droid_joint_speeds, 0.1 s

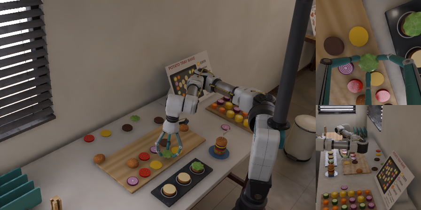R joints 90 38 -82 133 89 -96 -8, 449 -54 49, 0 0 -100, -21 98 0, 53, tips 0 -33 199, 29 16 199, -29 16 199. Torso joints 268. Base. Camera 253 1158 1113, 18 -82 -54, -96 -27 9

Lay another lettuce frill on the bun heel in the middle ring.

[0.01, -0.10, 0.01, 0.08, 0.03, -0.02, 0.18, 0.78, 0.000, 0.000, 0.000, 0.000, 0.000, 0.000, 0.000, 0.000, 0.000, 0.000, 0.000, 0.000, 0.00]
